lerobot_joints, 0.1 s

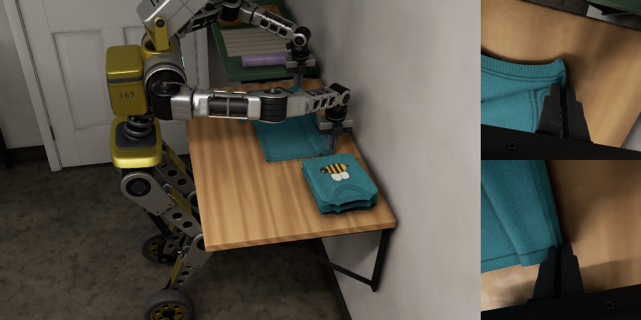R joints 91 18 -110 53 -77 75 -57, 582 -163 26, 0 0 -100, 100 0 0, 3. L joints 94 30 -115 62 104 -72 -61, 567 240 27, 0 0 -100, 100 0 0, 4. Torso joints 377. Base. Camera 36 -1584 1186, 13 76 -63, 99 -17 0
{"right_j1.pos": 90.7, "right_j2.pos": 18.4, "right_j3.pos": -110.0, "right_j4.pos": 53.4, "right_j5.pos": -77.4, "right_j6.pos": 74.8, "right_j7.pos": -56.8, "right_grip.pos": 3, "left_j1.pos": 94.0, "left_j2.pos": 30.1, "left_j3.pos": -114.8, "left_j4.pos": 62.0, "left_j5.pos": 104.4, "left_j6.pos": -71.8, "left_j7.pos": -61.3, "left_grip.pos": 4, "t1.pos": 376.8, "forward.pos": 0.0, "left.pos": 0.0, "turn_left.pos": 0.0}

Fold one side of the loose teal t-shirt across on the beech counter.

{"right_j1.pos": 90.6, "right_j2.pos": 18.2, "right_j3.pos": -110.0, "right_j4.pos": 52.9, "right_j5.pos": -77.3, "right_j6.pos": 74.8, "right_j7.pos": -57.1, "right_grip.pos": 3, "left_j1.pos": 93.8, "left_j2.pos": 29.8, "left_j3.pos": -114.7, "left_j4.pos": 61.4, "left_j5.pos": 104.5, "left_j6.pos": -71.9, "left_j7.pos": -61.5, "left_grip.pos": 3, "t1.pos": 376.8, "forward.pos": 0.0, "left.pos": 0.0, "turn_left.pos": 0.0}
